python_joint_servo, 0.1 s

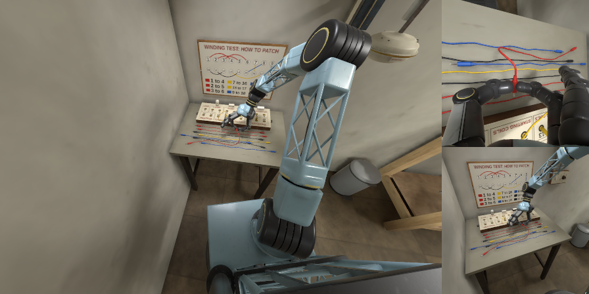R joints 25 44 23 99 11 61 -86, 660 16 70, -29 45 -84, 33 88 35, 2, tips 0 -15 156, 30 95 177, 0 10 159, -30 95 176. Torso joints 445. Base. Camera 13 195 787, 58 -7 -81, -12 -99 0
arm.servo_j([0.444, 0.760, 0.397, 1.728, 0.184, 1.070, -1.505])
arm.gripper.move(0.002)
arm.move_thumb(0.000, -0.015, 0.156)
arm.move_index(0.030, 0.095, 0.177)
arm.move_middle(0.000, 0.010, 0.159)
arm.move_ring(-0.030, 0.095, 0.176)
torso.move(0.445)
base.move(0.000, 0.000, 0.000)

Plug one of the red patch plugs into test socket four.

arm.servo_j([0.386, 0.853, 0.365, 1.595, 0.139, 1.156, -1.546])
arm.gripper.move(0.000)
arm.move_thumb(0.000, -0.003, 0.150)
arm.move_index(0.030, 0.095, 0.176)
arm.move_middle(0.000, -0.011, 0.145)
arm.move_ring(-0.030, 0.096, 0.176)
